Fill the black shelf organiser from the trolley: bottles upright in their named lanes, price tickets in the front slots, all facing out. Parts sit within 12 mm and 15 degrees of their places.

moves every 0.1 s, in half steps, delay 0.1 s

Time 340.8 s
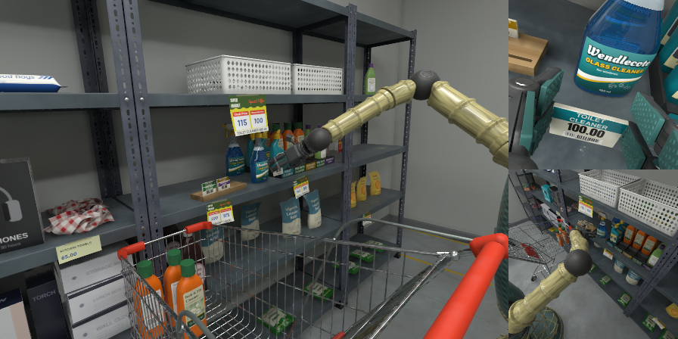C511 R524556554436550559568501573065e669480545

R590486580e598502535
R586490582500504500500e594508533
R574496581500504500500e583514530
R550506580
R519512571
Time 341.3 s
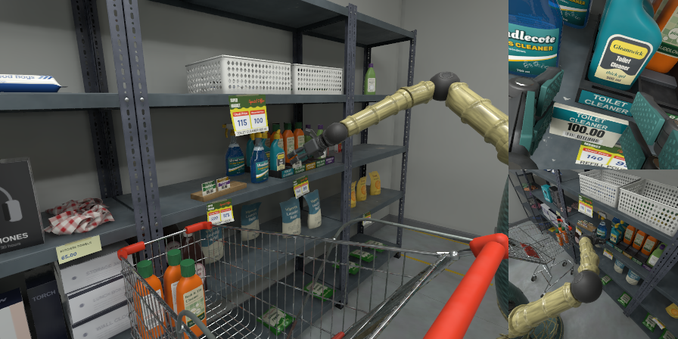C511 R549553579438550561571501571065e695482554

R482510564
R457504556
R450502547
R458504540
R467504531
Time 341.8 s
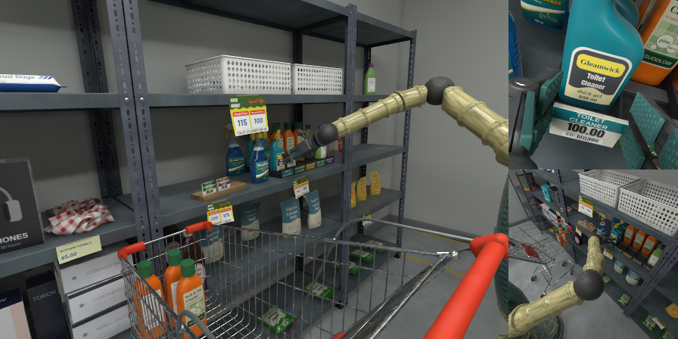C511 R542555595439550561571500571065e692486557

R474504523
R485504510
hold
hold
hold
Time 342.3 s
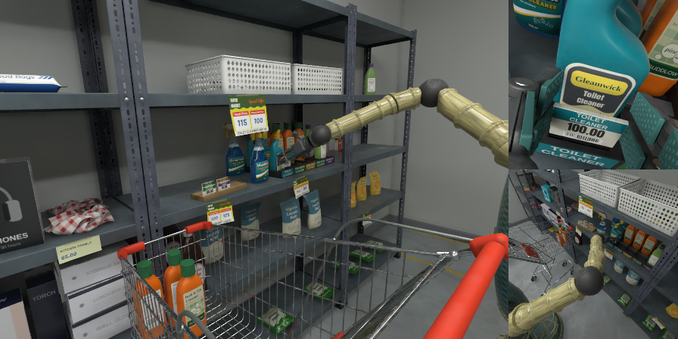C511 R538556600439550561571500571065e686488556

hold
R500500498502500502500
R502500498505500506500
R502502498507500507500
R502504498509502507500
R502504498509502507500
